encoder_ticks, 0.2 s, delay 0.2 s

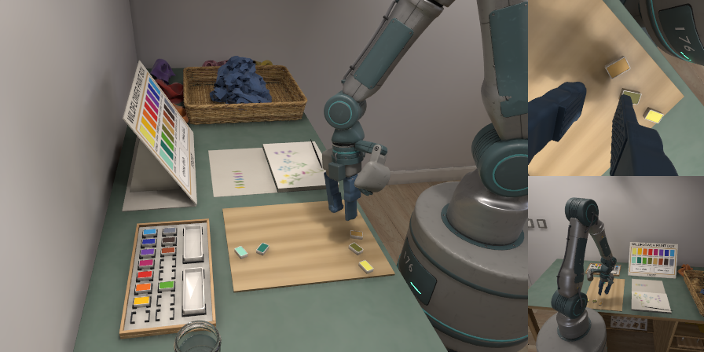R joints 24 15 140 15 37 -65, 316 -88 85, -11 22 -97, -45 86 25, 31. Torso joints 161. Base. Camera 660 608 671, -16 -82 -55, -98 17 4
2322,2219,3637,2218,2471,1312,31,161,0,0,2048

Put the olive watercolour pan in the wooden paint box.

2323,2222,3633,2217,2471,1311,31,161,-20,55,2049
